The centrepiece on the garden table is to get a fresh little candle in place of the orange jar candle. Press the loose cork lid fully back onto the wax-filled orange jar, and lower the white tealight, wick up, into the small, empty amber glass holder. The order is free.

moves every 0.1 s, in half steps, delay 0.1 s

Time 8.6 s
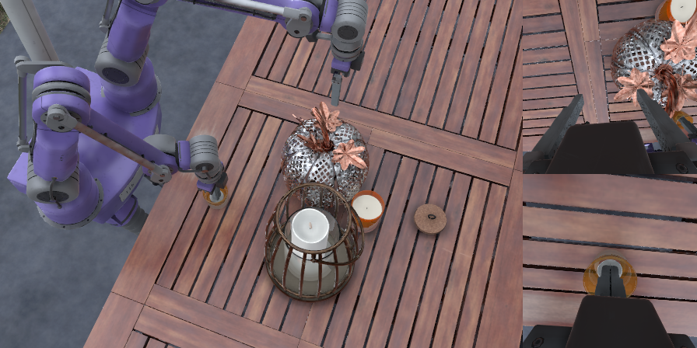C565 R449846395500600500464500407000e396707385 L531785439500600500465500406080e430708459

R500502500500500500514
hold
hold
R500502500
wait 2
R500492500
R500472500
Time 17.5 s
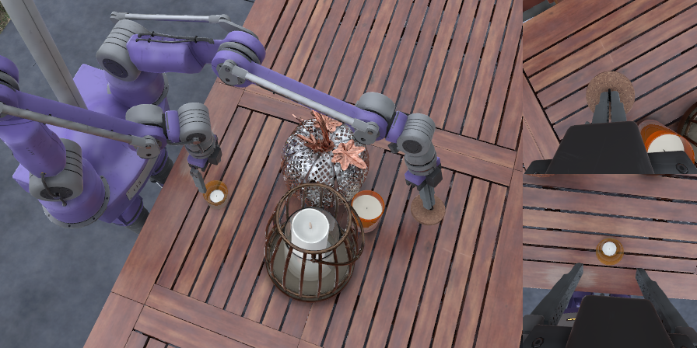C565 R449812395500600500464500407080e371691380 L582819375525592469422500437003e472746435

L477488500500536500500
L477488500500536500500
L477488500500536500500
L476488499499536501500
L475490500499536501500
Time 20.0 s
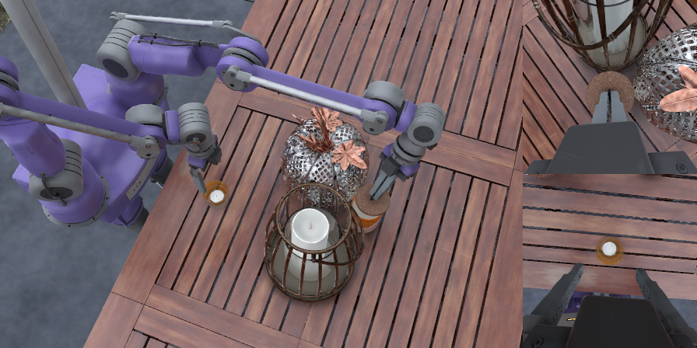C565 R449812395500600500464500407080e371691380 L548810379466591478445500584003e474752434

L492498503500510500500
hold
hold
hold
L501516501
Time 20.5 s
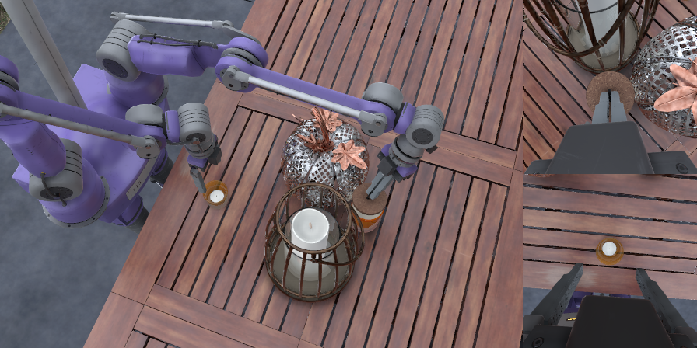C565 R449812395500600500464500407080e371691380 L547810379465591479447500585003e474751434

L503532503
L503534503
L501528501
L499522501
L500516500
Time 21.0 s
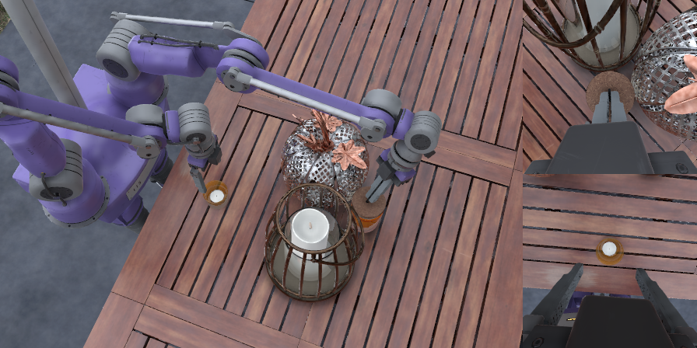C565 R449812395500600500464500407080e371691380 L548817379465591479447500585003e474752434

L500512500
L500516500
hold
L500512500
hold
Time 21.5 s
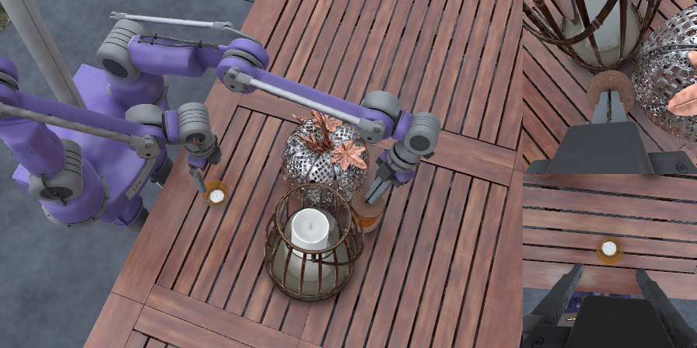C565 R449812395500600500464500407080e371691380 L548818380465591478447500585003e474753434

hold
L499500499
L500490500
L503486500
L503484500
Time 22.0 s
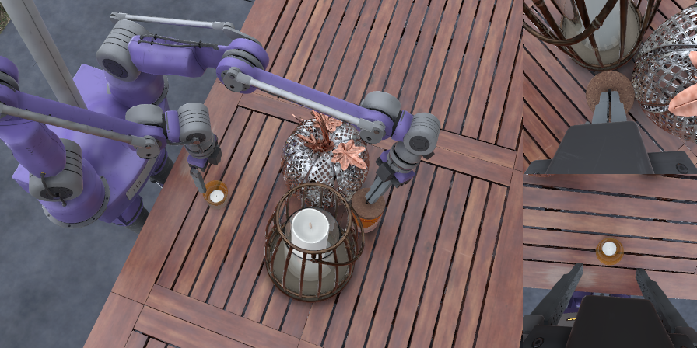C565 R449812395500600500464500407080e371691380 L548817380465591479447500585003e474753434

hold
hold
hold
L499502499500500497500
L497504497503500494500
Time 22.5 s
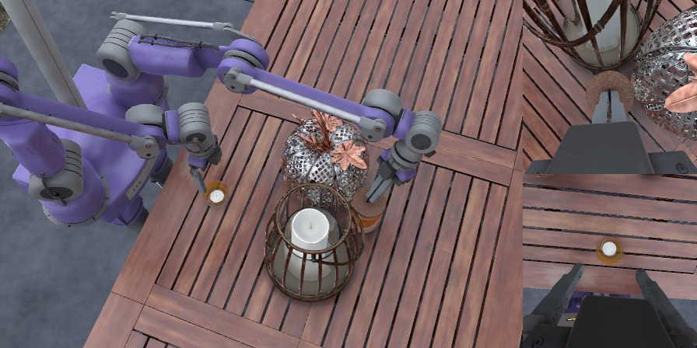C565 R449812395500600500464500407080e371691380 L548816379467592479447500585003e474752434

L497506500
L500506500
L500508500
L500508500
L499510499
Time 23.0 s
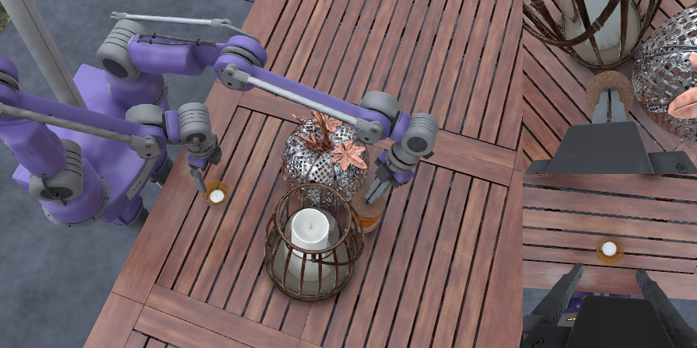C565 R449812395500600500464500407080e371691380 L548818379468592480447500585003e473750434

L500510500
L500506500
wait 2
L500510500
L500516500
L500520500
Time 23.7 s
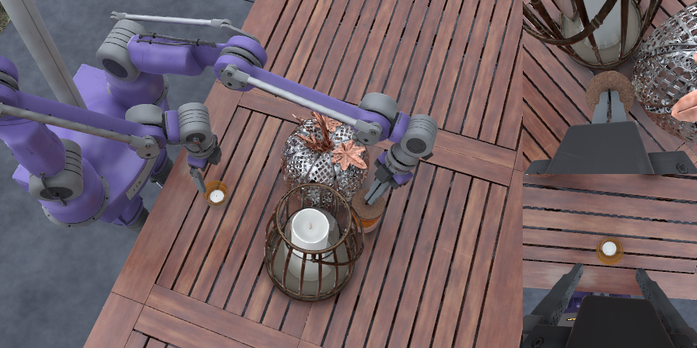C565 R449812395500600500464500407080e371691380 L548819379468592479447500585003e473750434

L500524500
L500526500
hold
hold
L501522499
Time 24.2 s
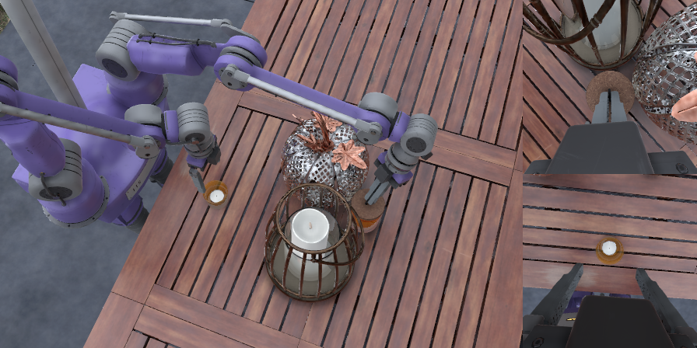C565 R449813395500600500464500407080e371691380 L548820379467592479447501585004e473751434

L501512499
L500502500
L500494500
L501488501
L500486500
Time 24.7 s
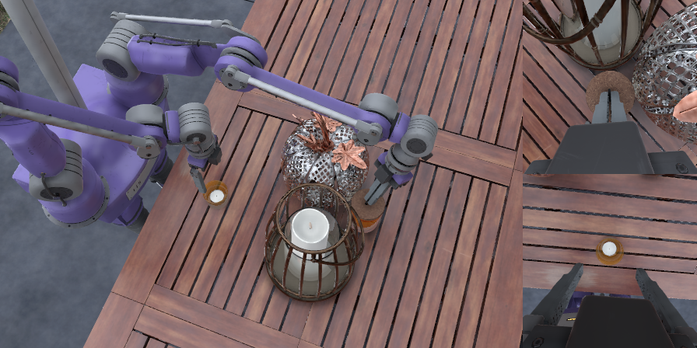C565 R449812395500600500464500407080e371691380 L548819379468592480447500585003e473750434

hold
hold
hold
L500502500
L500506500
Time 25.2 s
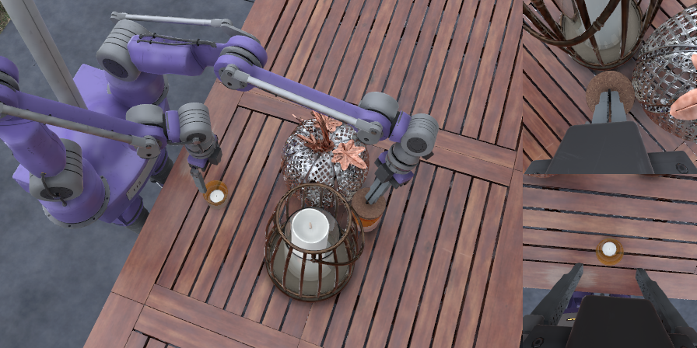C565 R449812395500600500464500407080e371691380 L548818379468592480447500585003e473750433

L500506500
L499504501500500500515
L499502501
hold
hold
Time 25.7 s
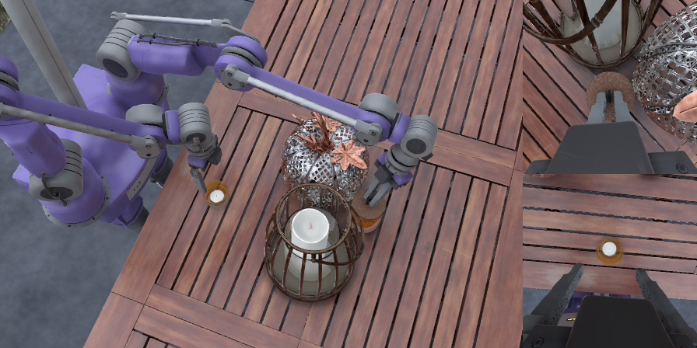C565 R449812395500600500464500407080e371691380 L548819379468592480447500585018e473750433

L500498500
L500478500
L499456499
L490438485
L480430469501500499540
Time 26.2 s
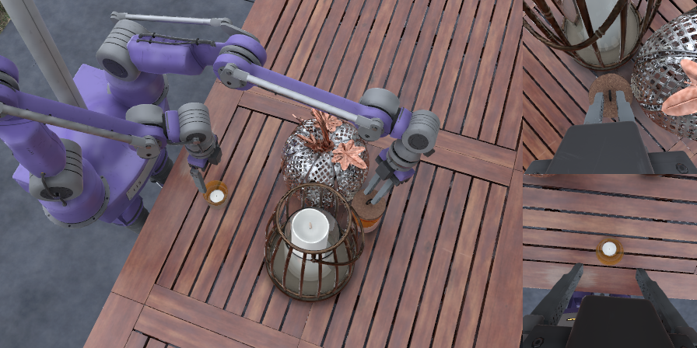C565 R449812395500600500464500407080e371691380 L546809377468593480447500585018e472748433

L471426467501500499540
L468430475500500500540
L473442485499500501540
L480458492499500501540
L490478496
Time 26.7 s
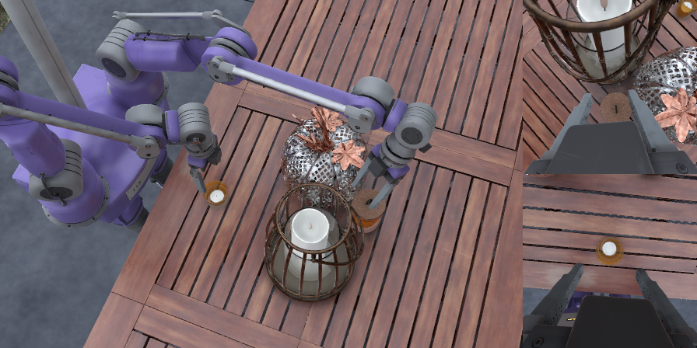C565 R449812395500600500464500407080e371691380 L540793372468593480447500585076e467739431

hold
hold
hold
hold
L500500500
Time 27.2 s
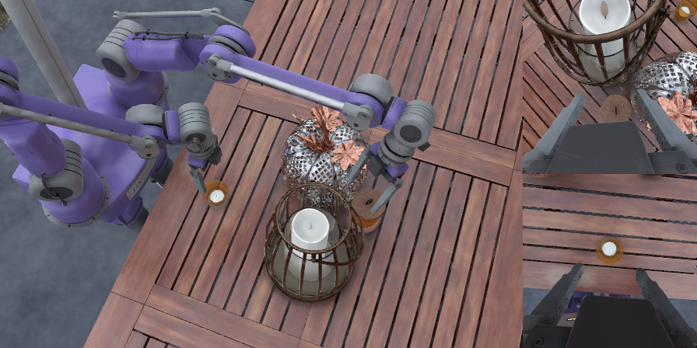C565 R449812395500600500464500407080e371691380 L540793372468592480447500585080e467739431

hold
hold
hold
hold
hold
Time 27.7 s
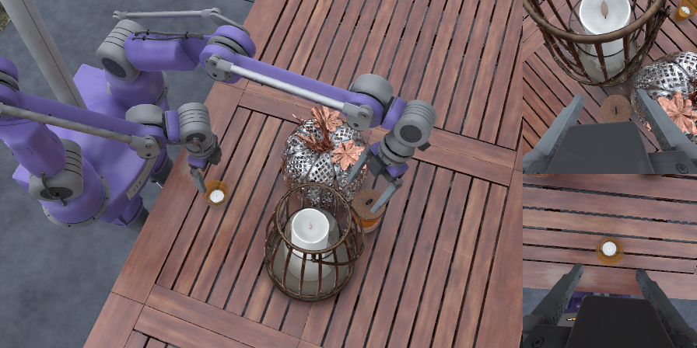C565 R449812395500600500464500407080e371691380 L540793372468592480447500585080e467739431

done
